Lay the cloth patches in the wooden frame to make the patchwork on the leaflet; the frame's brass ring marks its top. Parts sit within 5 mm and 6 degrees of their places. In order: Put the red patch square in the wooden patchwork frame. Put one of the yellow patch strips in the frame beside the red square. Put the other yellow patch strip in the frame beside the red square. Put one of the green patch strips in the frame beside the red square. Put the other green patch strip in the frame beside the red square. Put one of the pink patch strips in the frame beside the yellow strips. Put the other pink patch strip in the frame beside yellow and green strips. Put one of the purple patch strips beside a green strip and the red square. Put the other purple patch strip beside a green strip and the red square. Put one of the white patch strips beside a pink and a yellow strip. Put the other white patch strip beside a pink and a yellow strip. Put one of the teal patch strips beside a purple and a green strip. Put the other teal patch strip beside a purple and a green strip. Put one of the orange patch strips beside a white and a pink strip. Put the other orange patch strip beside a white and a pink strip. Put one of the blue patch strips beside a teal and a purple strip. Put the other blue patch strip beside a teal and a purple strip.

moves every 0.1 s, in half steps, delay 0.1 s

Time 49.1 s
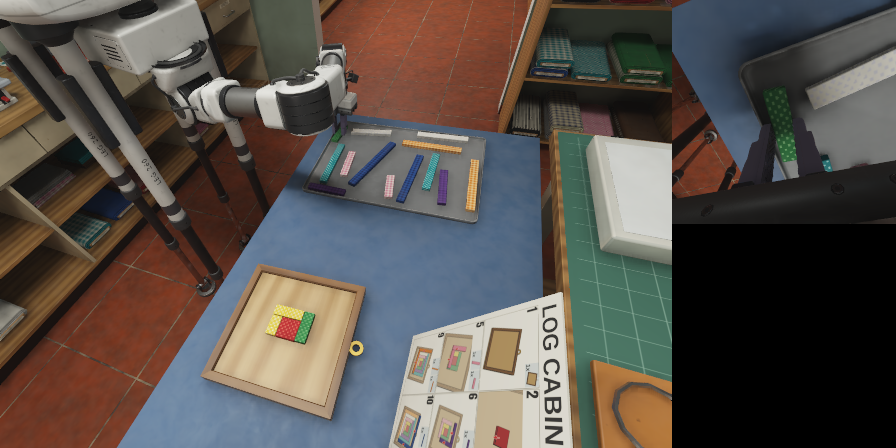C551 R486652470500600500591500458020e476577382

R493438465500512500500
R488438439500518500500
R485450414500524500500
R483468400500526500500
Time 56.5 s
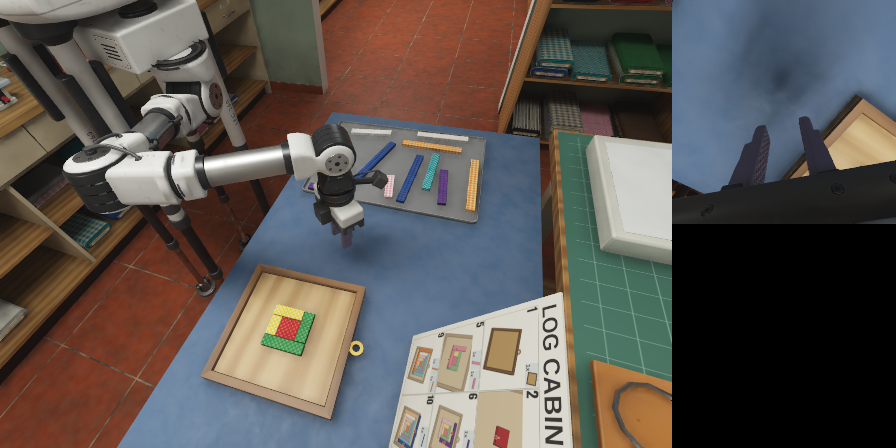C551 R491640359499600499560500420032e402579344

R548502582502462501500
R548502582502462501500
R548500582500462500500
R550500583500462500500e575508511
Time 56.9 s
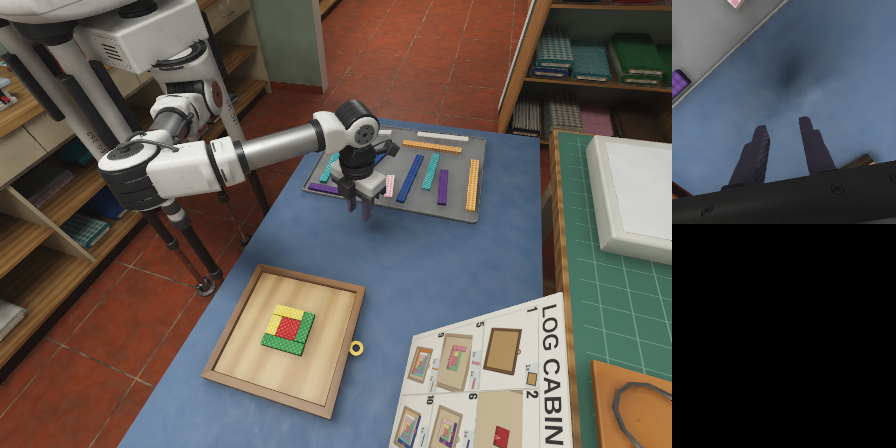C551 R500641375499600499577501437032e417579345

R550500583501462498500
R549502581501462498500
R547504580500462500500
R545508579500464500500
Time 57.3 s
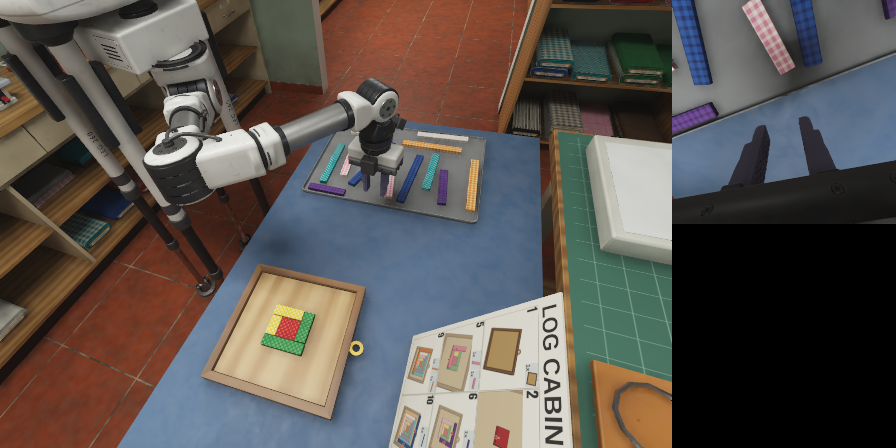C551 R511641392499600499592500461032e434581349

R544512572500466500500
R533516552500476500500
R521518534500486500500
R509512515
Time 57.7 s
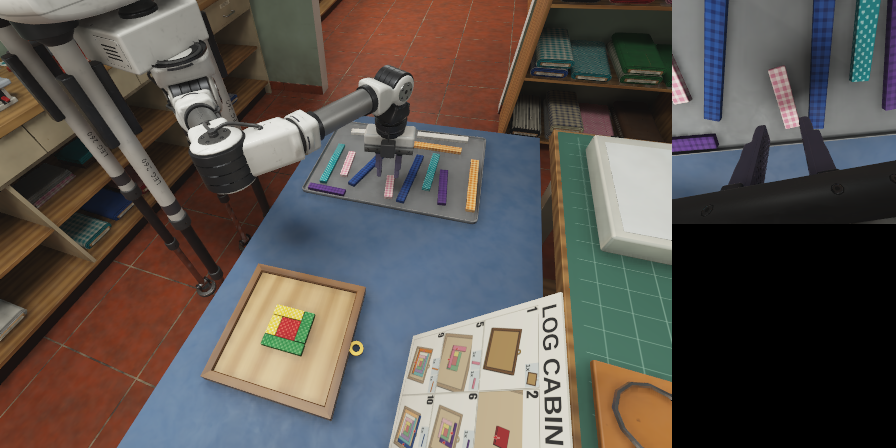C551 R518644405499600498598501480032e445582354

R502506505
hold
R500500500
R500502500
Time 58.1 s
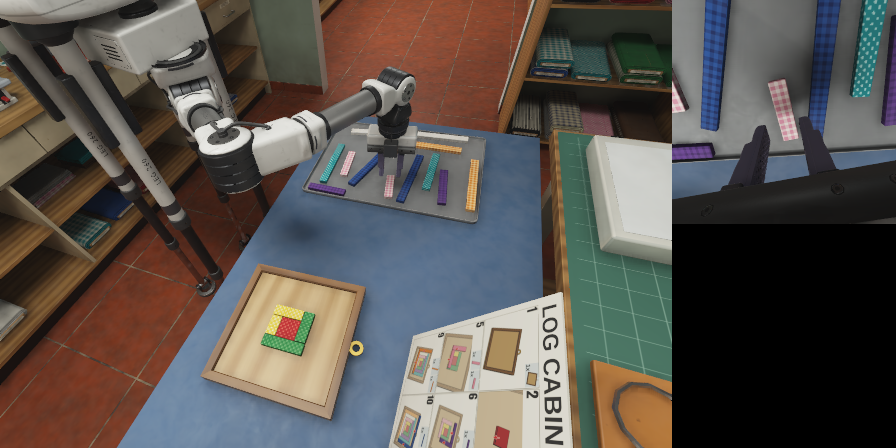C551 R519645407499600498598501482032e446583354

R500512500503500499500
R500528500
R500542500
R502548501
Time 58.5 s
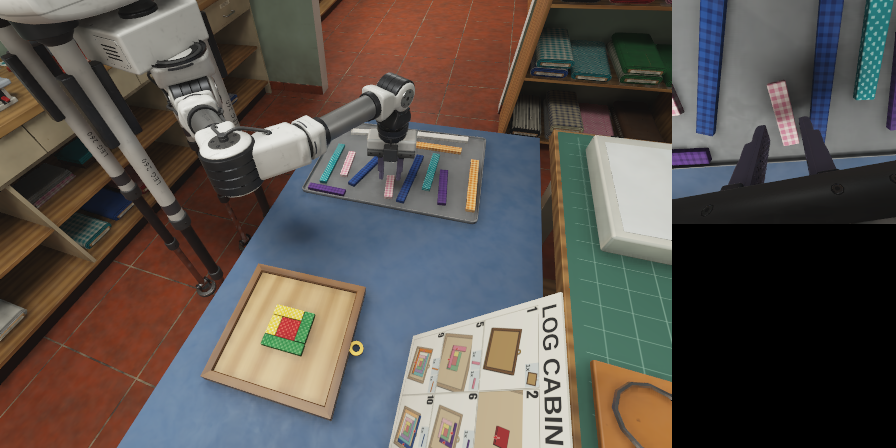C551 R519650407500600500598500482032e446586354

R502538501
R500526500
R500512500
hold
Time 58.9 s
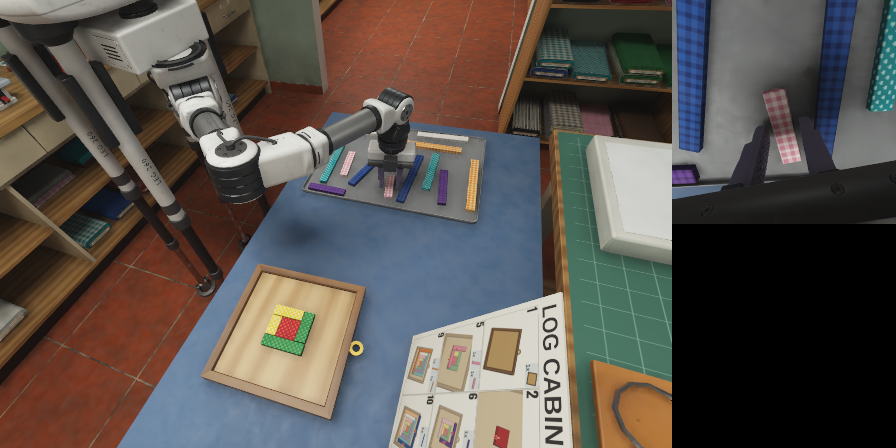C551 R519656407500600500598500482032e446589354

hold
hold
R500500500500500500468
hold
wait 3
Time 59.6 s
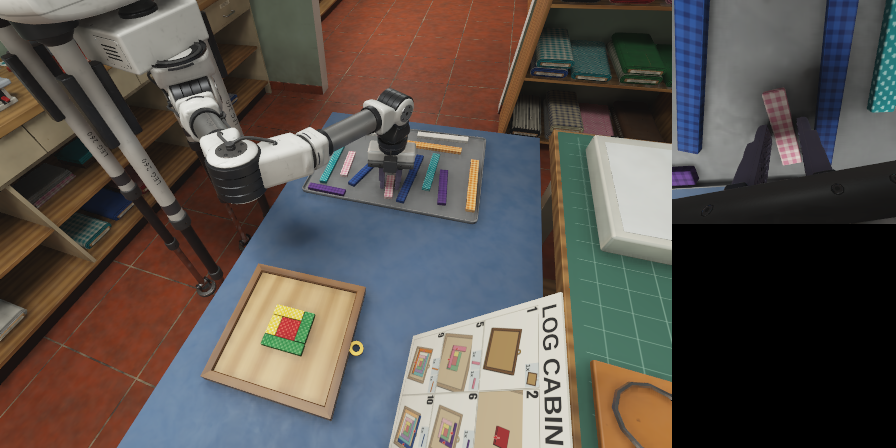C551 R519656407500600500598500482020e446589354

hold
R498490499
R499474497
R490452487
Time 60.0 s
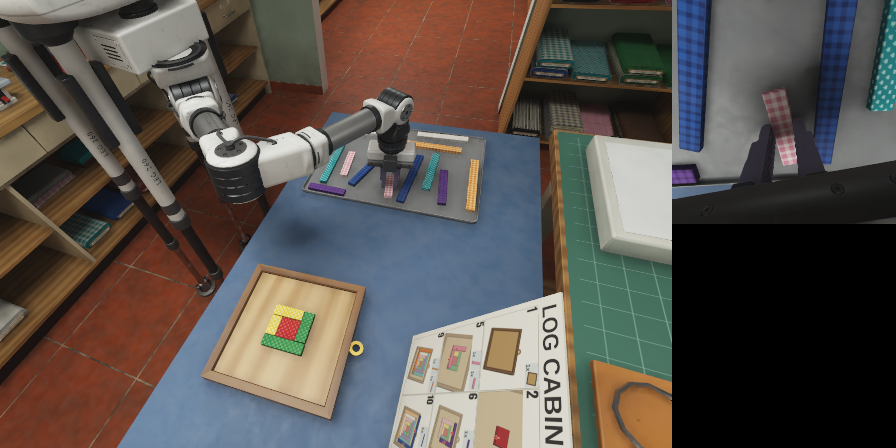C551 R519654407500600500598500482020e446587353

R475434470500502500500
R458434448
R445448428500504500500
R435466415e405494468
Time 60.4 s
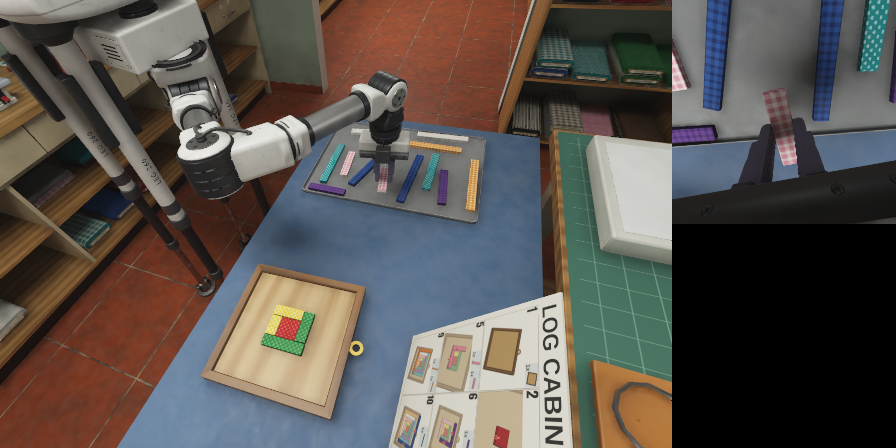C551 R511641397500600500598500480020e434581349

R430482411e401500473
R429494410501502503500e400506476
R429498408499504502500e399506483
R429500408500504500500e402506490
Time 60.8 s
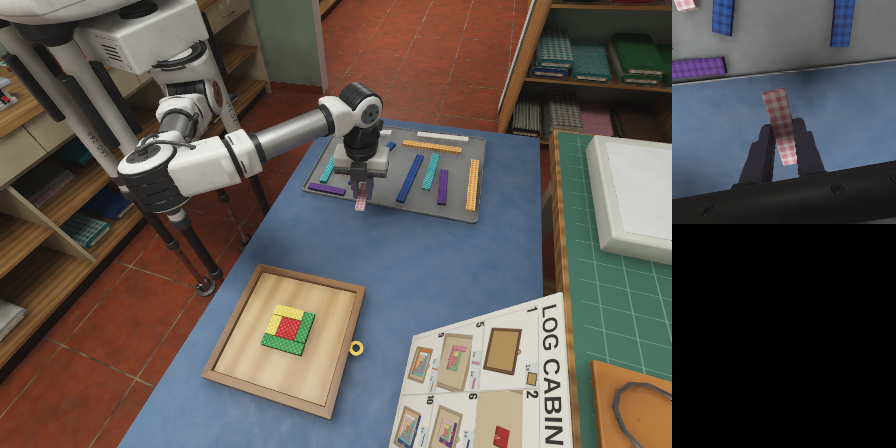C551 R495639375500600500598500478020e412582344

R429500408
R429500408500502500500
R429500410499504502500
R429500410499504502500
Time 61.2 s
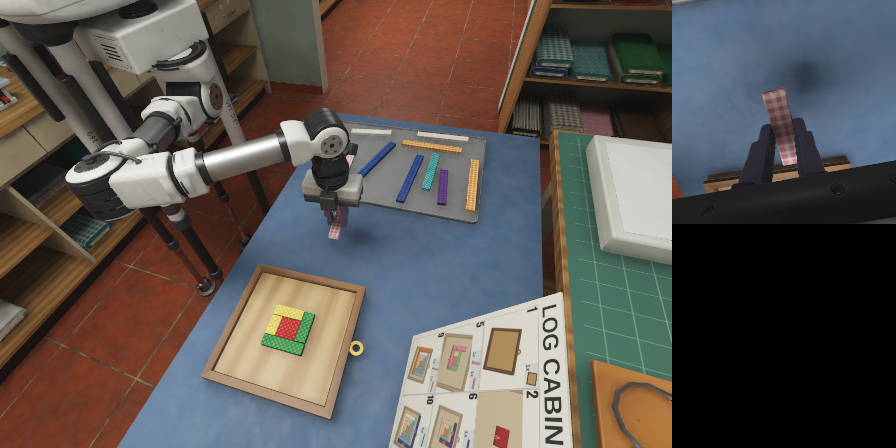C551 R480639356500600500597500476020e392583344

R429500408
R429500408500504500500
R429500408
R429500408497504501500
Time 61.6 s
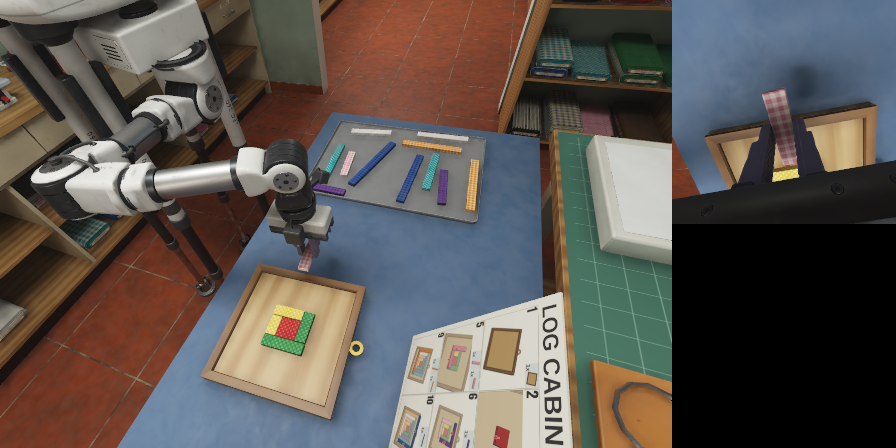C551 R465639336500600500597500474020e376584347

R429502408
R432504412500502500500
R435506415500502500500
R447510429
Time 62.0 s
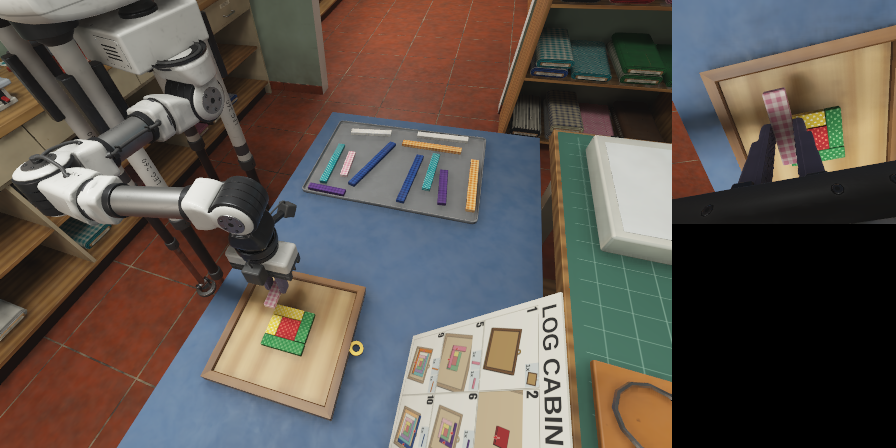C551 R451640318500600500596501472020e367586350

R462514450497502501500
R479512472
hold
hold
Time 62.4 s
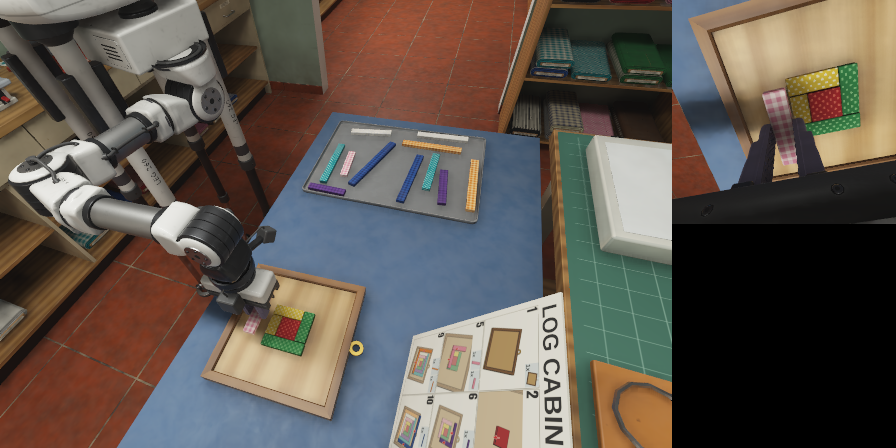C551 R447642313499600499596501472020e365587351

hold
R500512500
R499526502
R497536501501500498500
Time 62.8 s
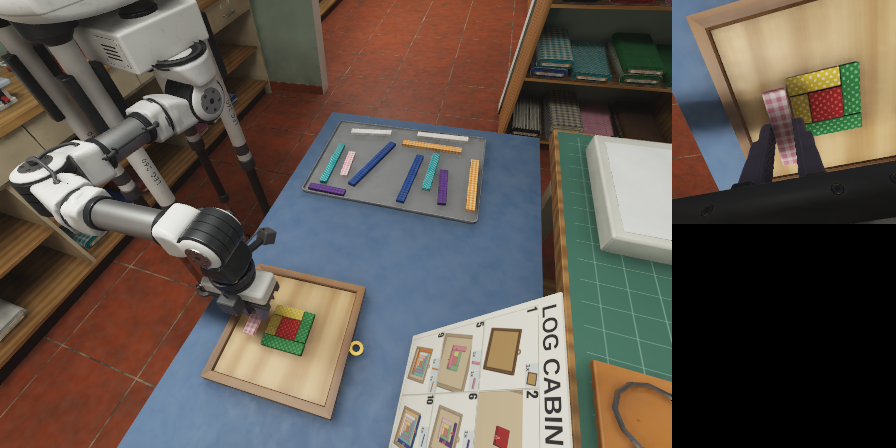C551 R447645313499600499596501472020e365588351

R497538501
R499532502
R502522501
R503512499
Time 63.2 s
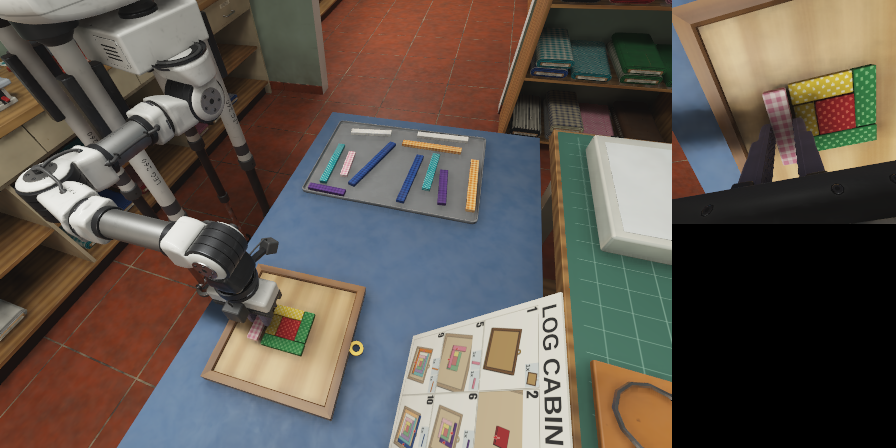C551 R447651313500600499596500472020e364591351

R503508499
hold
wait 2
R500500500500500500510
R500500500500500500504
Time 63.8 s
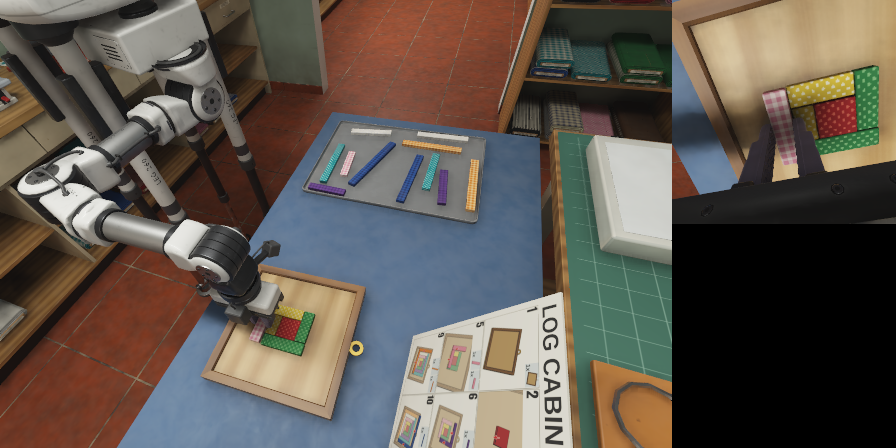C551 R447652313500600499596500472020e364592351

hold
hold
hold
hold
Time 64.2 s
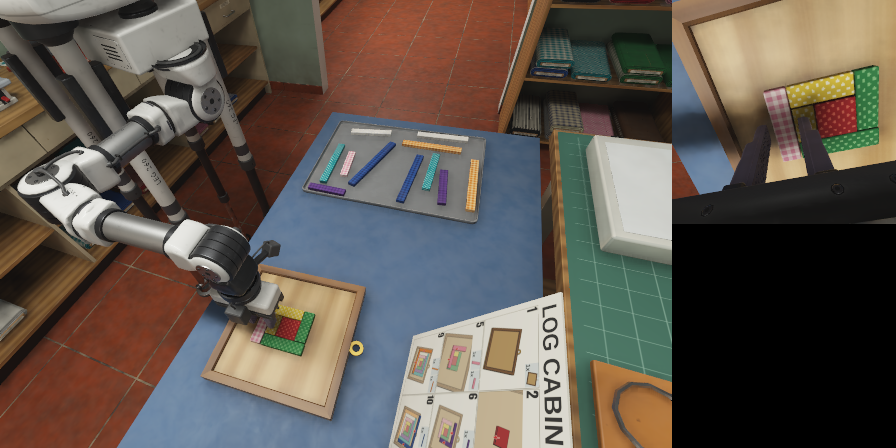C551 R447652313500600499596500472024e364592351

hold
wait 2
R501484503500500500508
R504468510
R513456536
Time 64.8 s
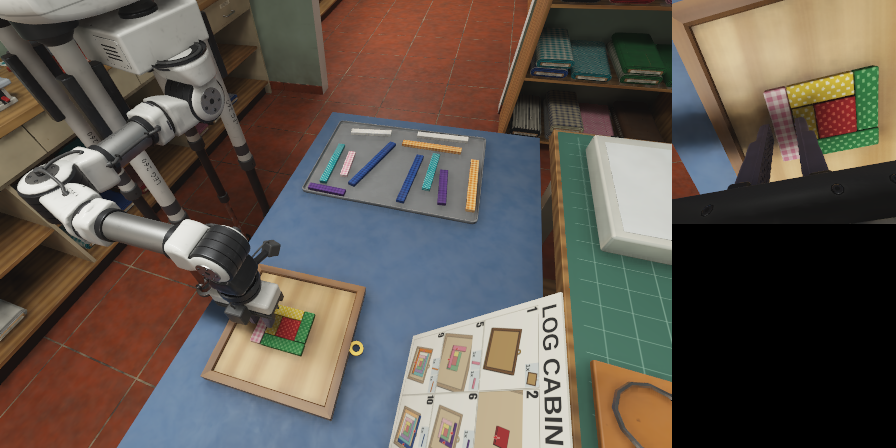C551 R447650313500600499596500472024e364590351

R524454564
R532464586
R536478597e508492497
R538490602502498501500
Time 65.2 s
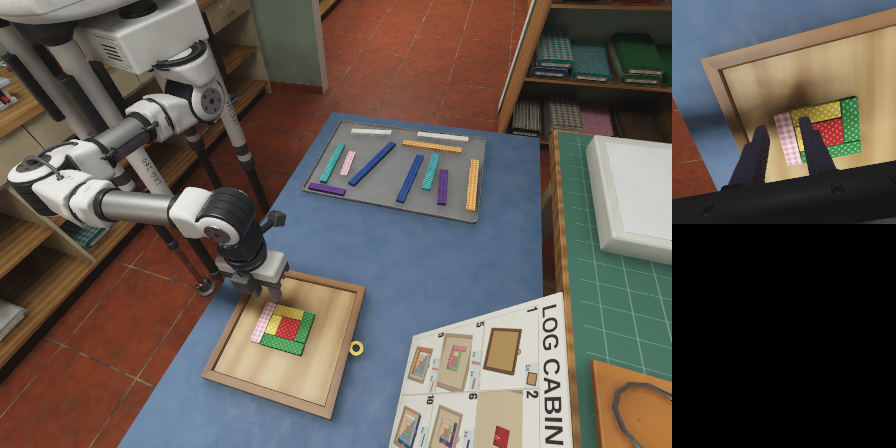C551 R453641328500600499596500472032e365586351

R540496603
R539500605
R539500605
R539500605
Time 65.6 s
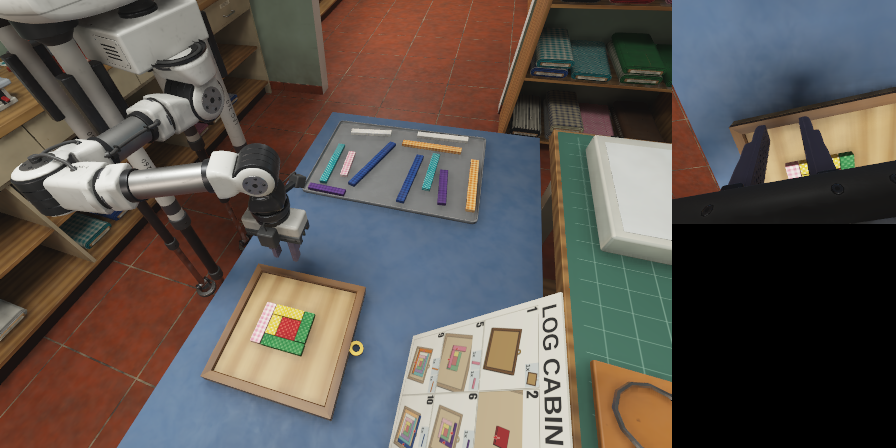C551 R461640350500600499596500472032e371584349

R539500605
R539502605
R538502602
R538500602
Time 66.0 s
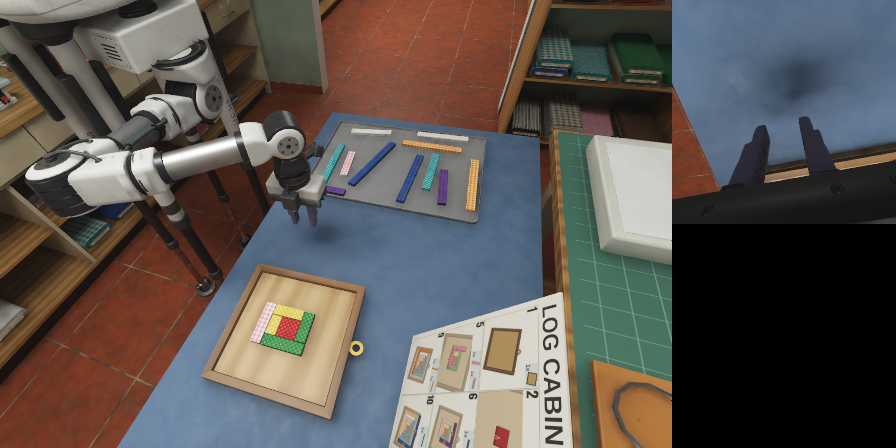C551 R469641372500600499596500472032e384582345

R539500605
R539500605500498500500e601496491
R540500603e607494498
R540500603
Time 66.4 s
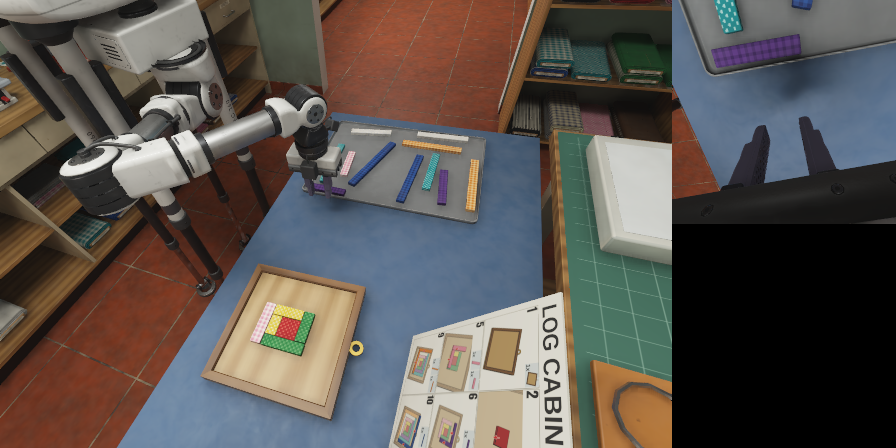C551 R477641394500600499596500473032e405580344

R539500605
R539502605
R538504602
R538508598
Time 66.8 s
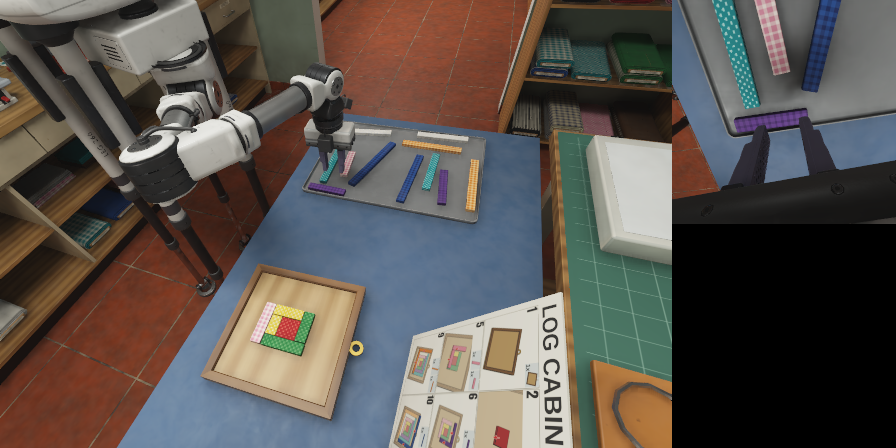C551 R485641416500600499596500473032e429577348

R533512589
R526516564
R516518539
R508512518
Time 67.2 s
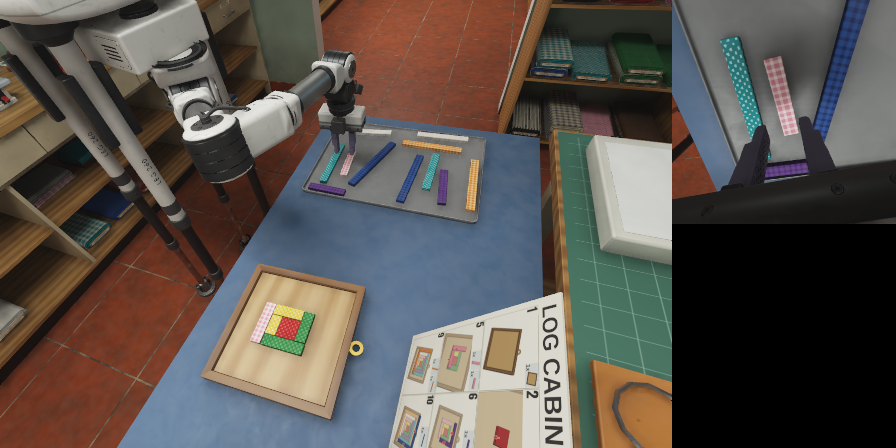C551 R491644432500600499596500473032e446577355

hold
hold
hold
hold
R500514500
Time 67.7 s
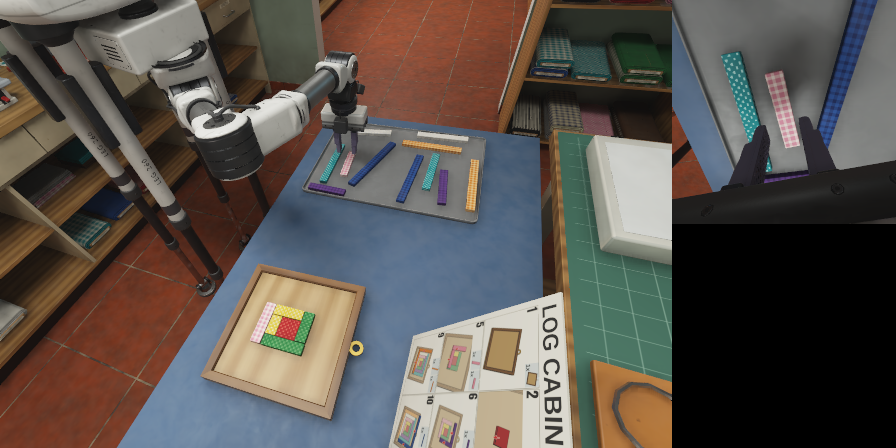C551 R492645434500600500596500473032e446577355

R500528500
R500542500e507528499
R501546498
R501540498
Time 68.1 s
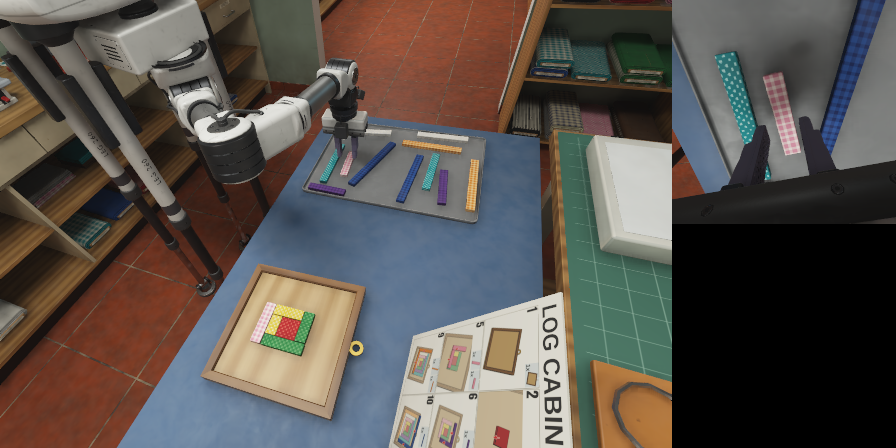C551 R492652433500600500596500473032e447582355

R500526500
R500512500
hold
hold
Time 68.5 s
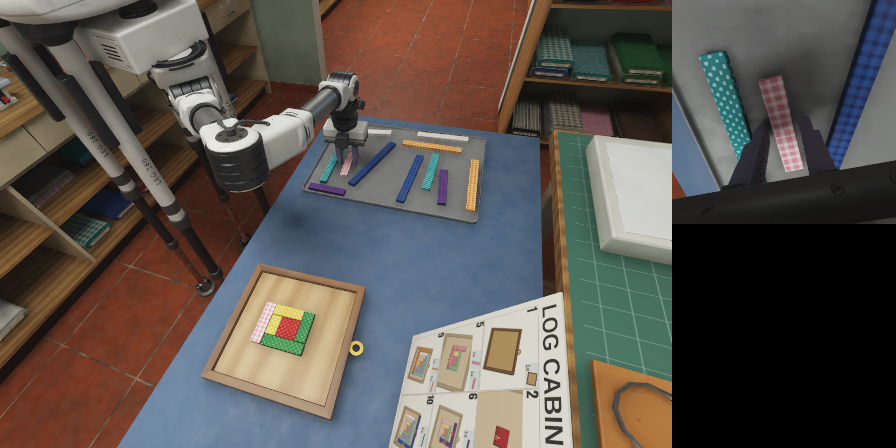C551 R492656433500600500596500473032e448583355

hold
R500500500500500500468
hold
hold
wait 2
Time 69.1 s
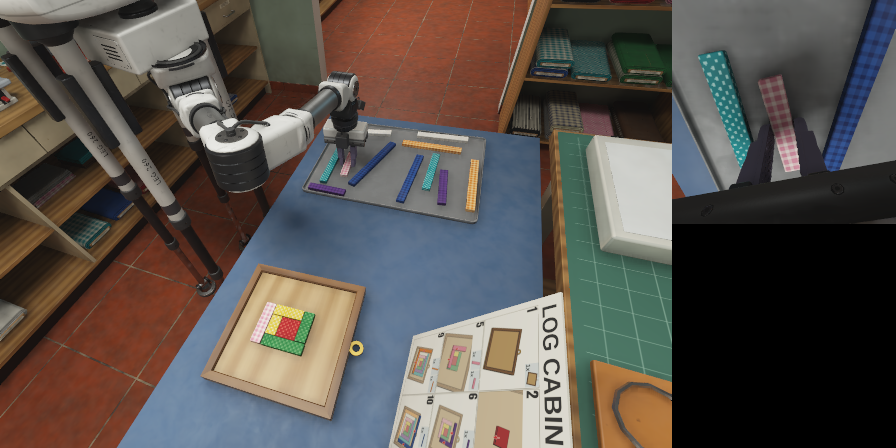C551 R492656433500600500596500473020e448583355

hold
R500490500
R498474499
R495454487500508500500
R490438466500520500500
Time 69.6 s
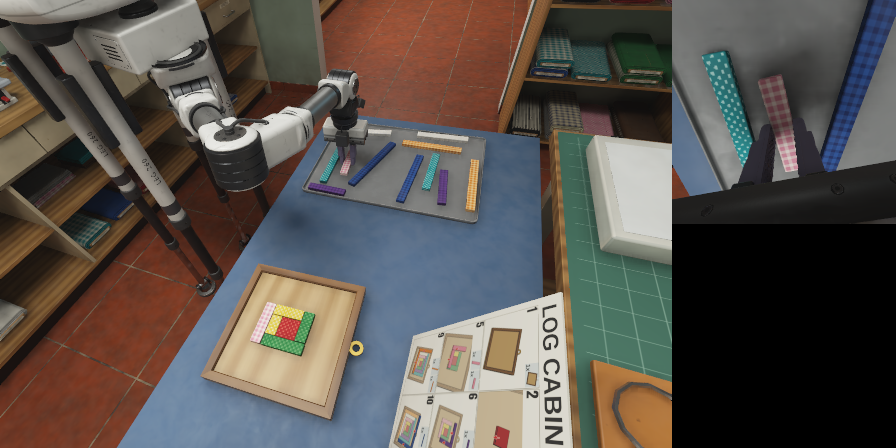C551 R492651432500600500596500471020e446581355

R484436444500530500500
R477450424499536502500
R474468411499538502500
R471480406500540500500
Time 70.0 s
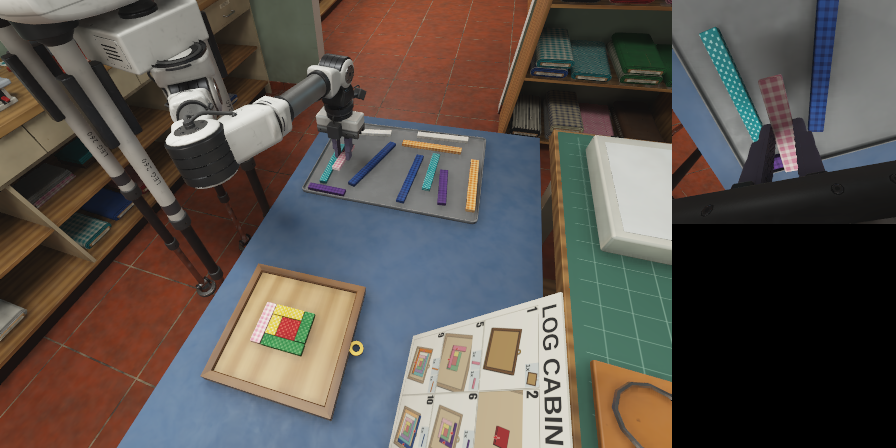C551 R488640417500600500586500449020e429575348

R472488404500540500500
R472496404500540500500
R473500402499538502500
R473500402499538502500
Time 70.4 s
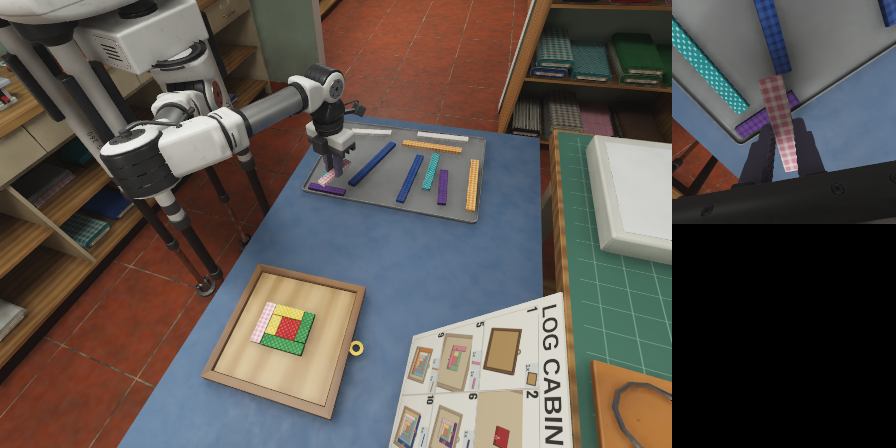C551 R482639397500600500568500426020e408575345

R473500402500540500500
R473500402500540500500
R470500404500540500500
R472500404499540502500e437508507
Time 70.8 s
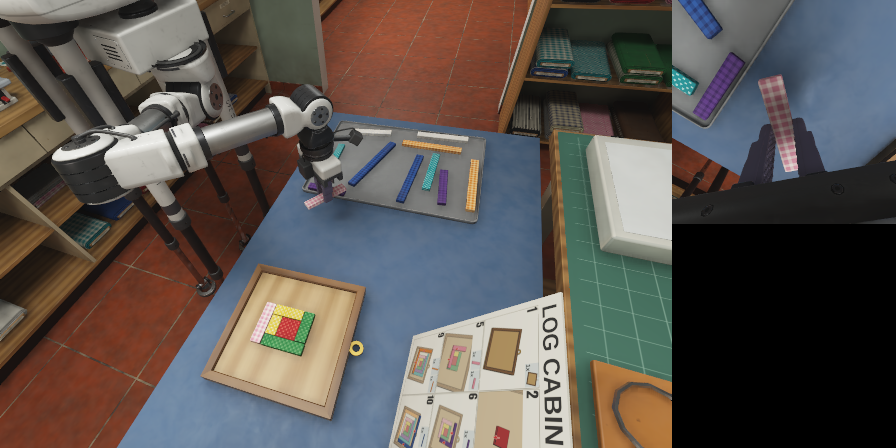C551 R476638376500600501544501410020e390575345

R473500402497538501500
R473500402498538499500
R473500402498540499500
R473500402500540500500
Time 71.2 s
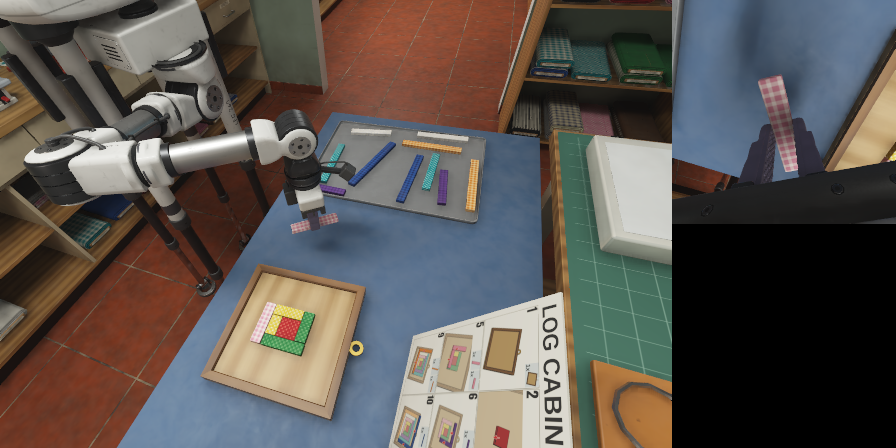C551 R470639356500600500516500401020e380577347

R473500402500538500500
R473500402500540500500
R473502407499538502500
R474506410497536501500
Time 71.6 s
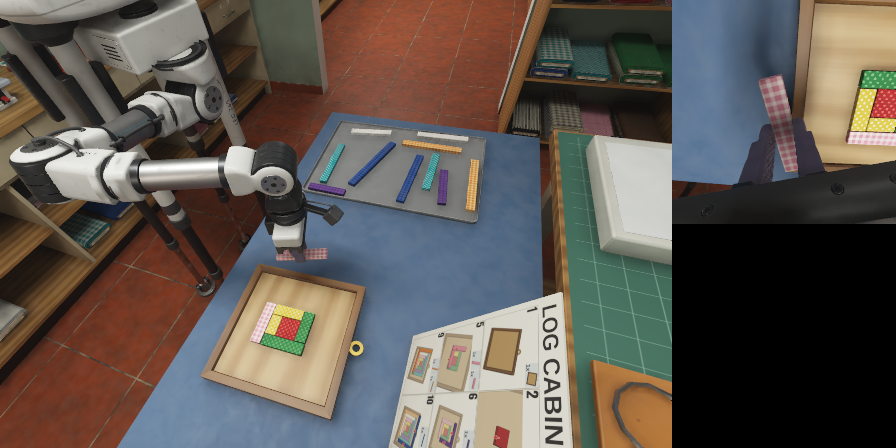C551 R464639335499600501487501401020e375577349

R479510424498530499500
R486514445498520499500
R491512468500510500500
R496506488
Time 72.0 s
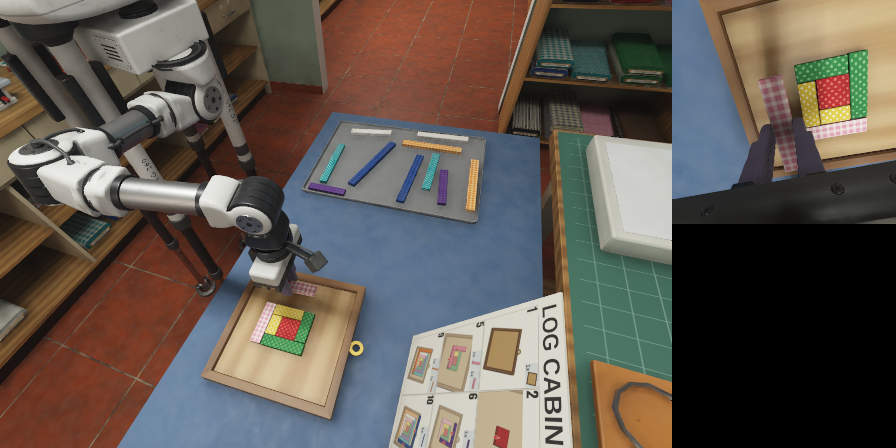C551 R461641323500600500472500404020e374578349

hold
R500500500
hold
R500506500
R501518503
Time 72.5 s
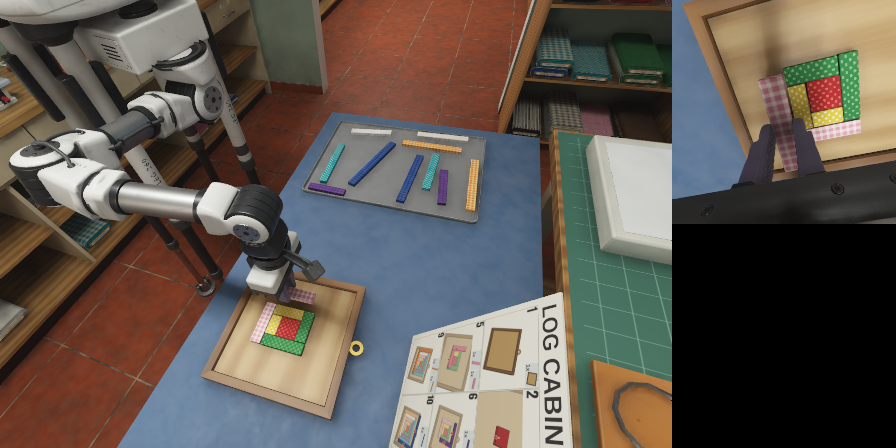C551 R461642323500600501472500404020e374579349

R501530503498500499500
R501538503
R501536503
R502526501
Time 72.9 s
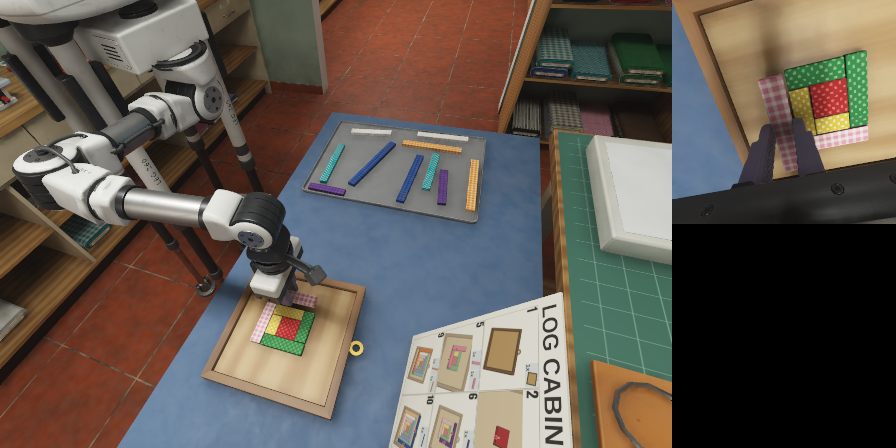C551 R461648323500600500472500404020e374582348

R500516500
R499510497
hold
R499502497
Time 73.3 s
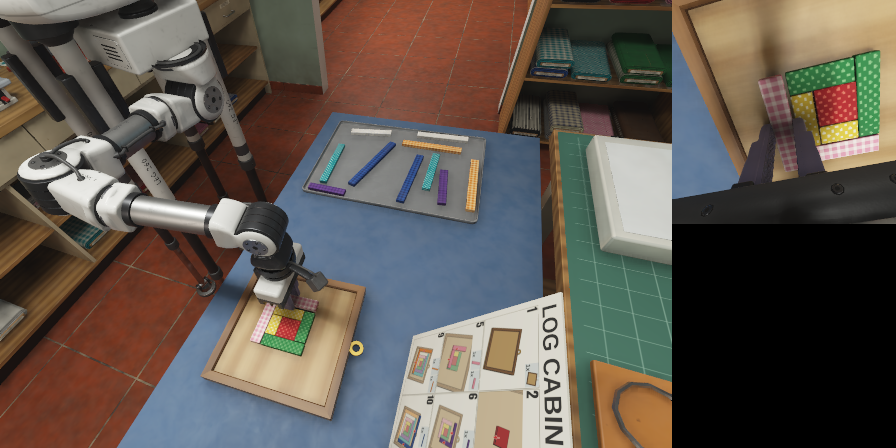C551 R461651323500600500472500404020e374583348

hold
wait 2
R500498500500500500510
R500498500500500500504
hold
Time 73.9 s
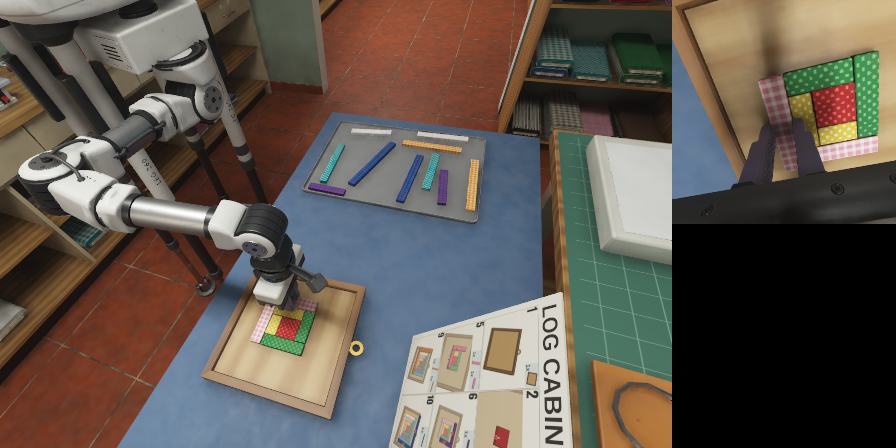C551 R461651323500600500472500404027e374583348

hold
hold
hold
hold
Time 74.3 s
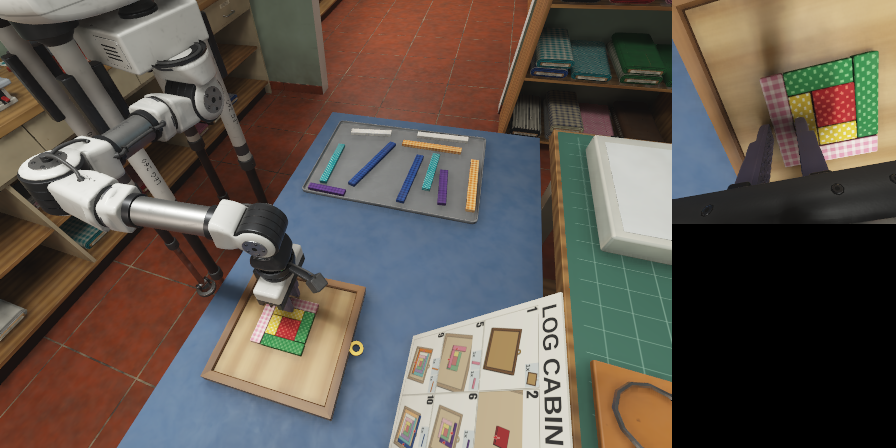C551 R461651323500600500472500404024e374583348

hold
R501486503500500500504
R503472510
R506460533
R511456558
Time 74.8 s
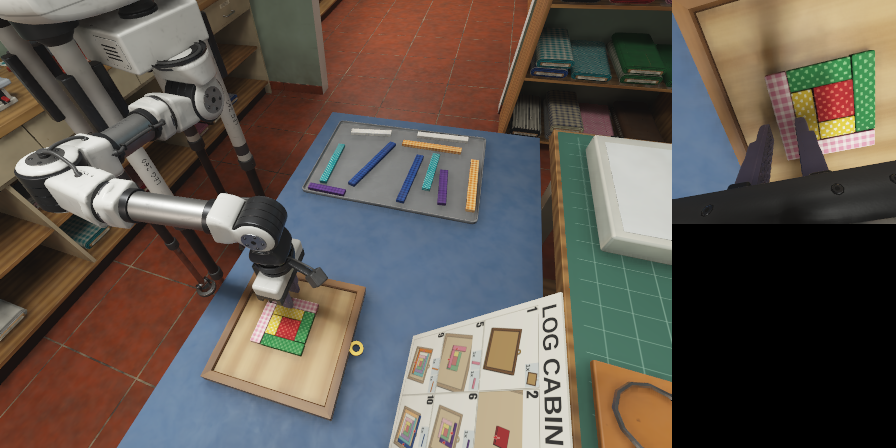C551 R461646326500600500472500404028e373580348

R514464581500502500500
R517476596
R519488601e513488499
R520494603502502501500e521492496
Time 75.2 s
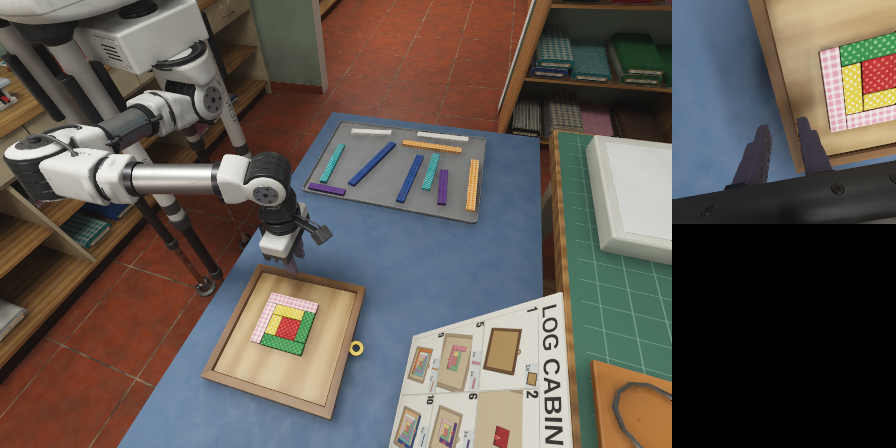C551 R465641344500600499471499404028e374575349

R520498603502504501500e526492494
R520500603e535490493
R520500603500502500500e540488492
R520500603500502500500
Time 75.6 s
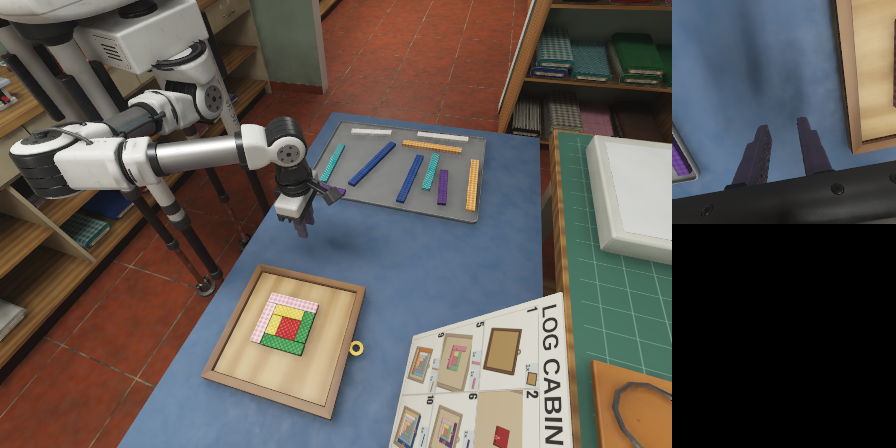C551 R469640366500600499469499405028e381573348

R520500603
R520502603502502501500
R520504603
R521506602500502500500
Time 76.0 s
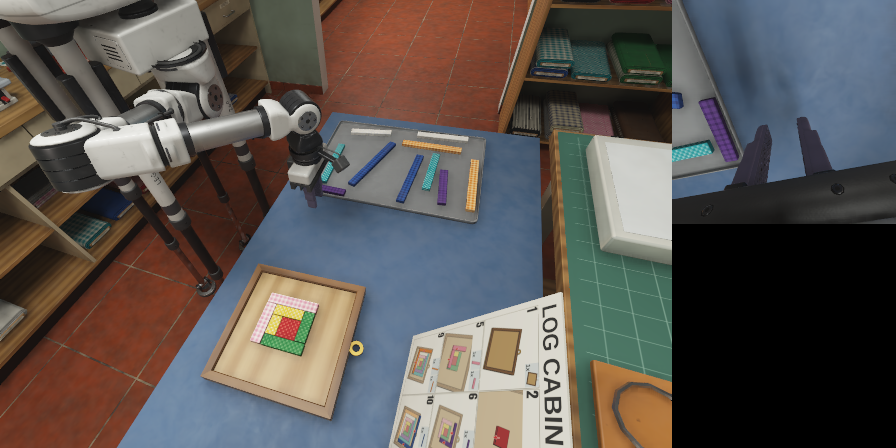C551 R473640388500600499467499406028e394570346

R519508596500502500500
R516512587e580498500
R512516561503502499500
R506518537
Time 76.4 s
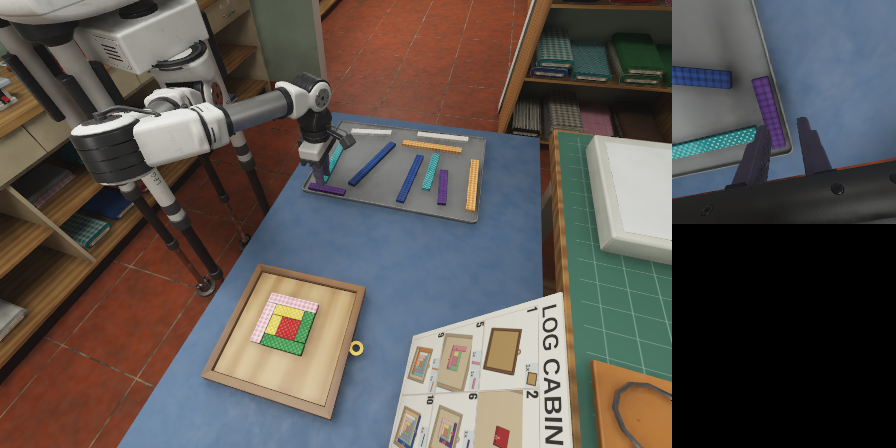C551 R477643406500600499466499406028e410569346

R504512517
R502504505500500500500
hold
hold
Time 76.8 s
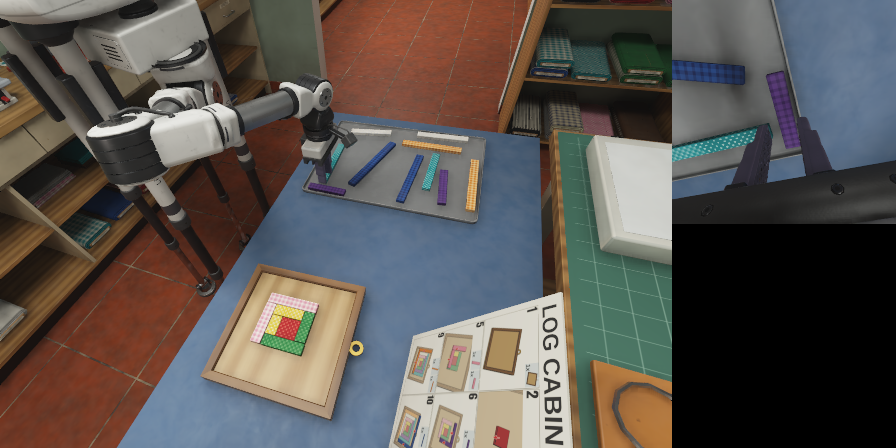C551 R477644408500600500466500406028e413569347

hold
R500512500
R500526500
R500538500
R500544500
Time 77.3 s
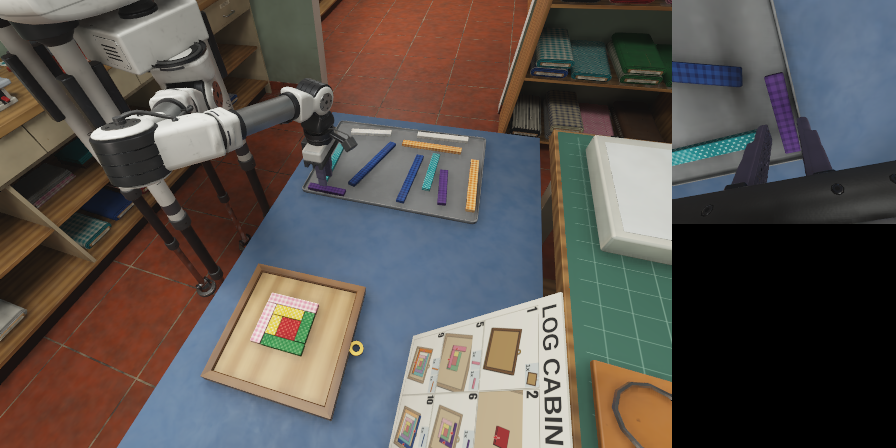C551 R477650408500600500466500406028e414571346

R500538500
R500526500
R500512500
hold
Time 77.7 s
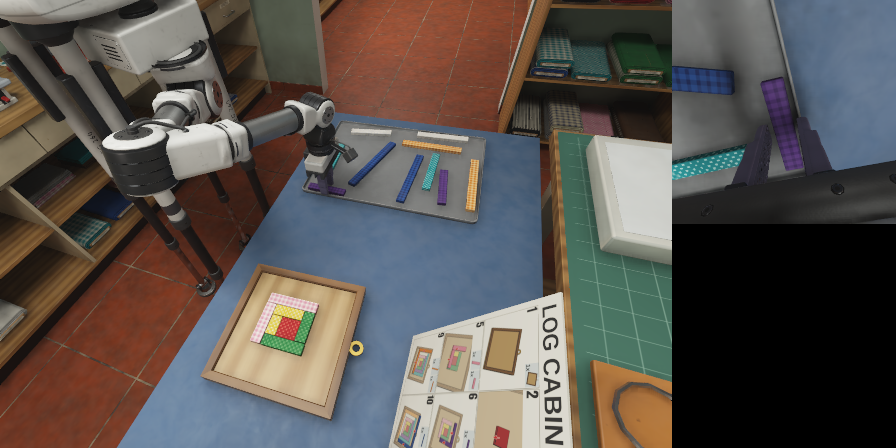C551 R477655408500600500466500406028e415574346

hold
R500500500500500500472
hold
hold
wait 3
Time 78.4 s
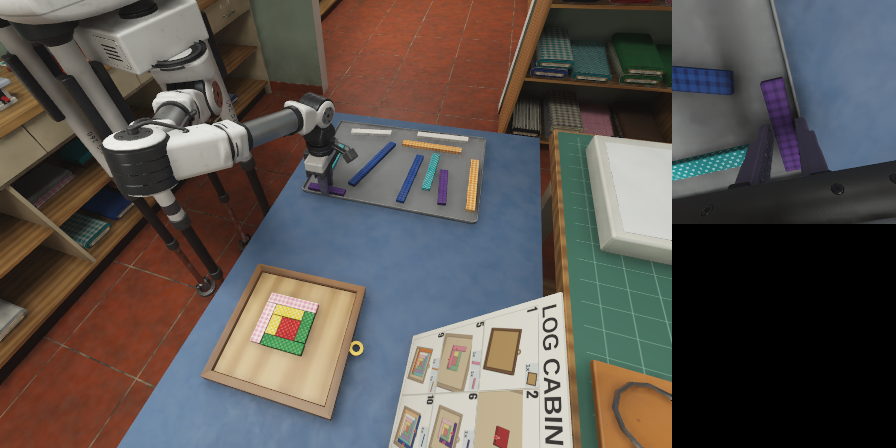C551 R477655408500600500466500406020e415574346

hold
hold
R499492497
R499478497
R498460488500508500500
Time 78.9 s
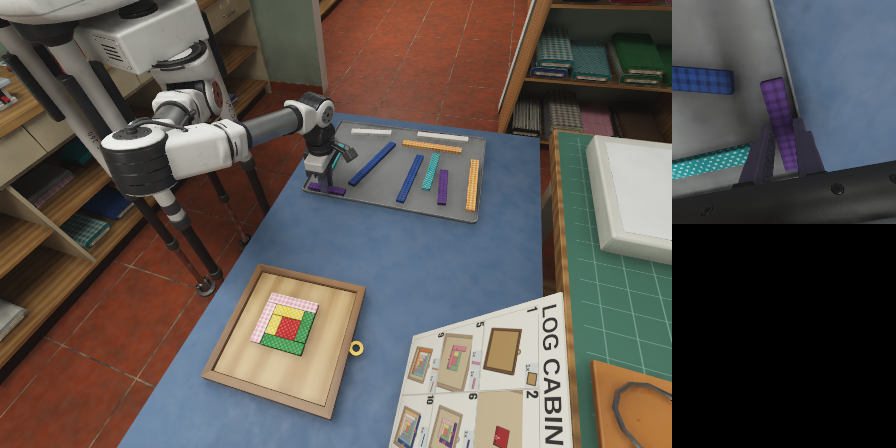C551 R477653408500600500466500406020e414573346

R499444471502518501500
R499442450502528501500
R498452432500534500500
R497466423500538500500
